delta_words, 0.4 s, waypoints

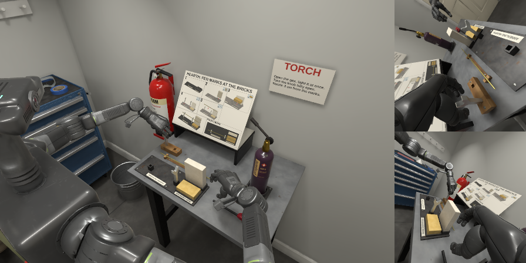R 58 716 576, -29 88 37, -25 -44 86, 47, tips 15 16 125, 23 78 126, 6 78 126, -10 41 66, -21 39 59. L -195 757 973, 24 91 34, -81 0 58, 34, tips 15 -22 124, 23 -71 125, 6 -71 125, -10 -40 66, -22 -39 59. Base. Camera 867, -1 61 79, 100 2 0

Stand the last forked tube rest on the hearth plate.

R right 0 tipaway 0 close 1t500500500m500500500r500500500l500500500 L right 1 down 9 away 2 tipaway 0 close 5t500496500i500503500m501504500r500500500l500500500 B500500500
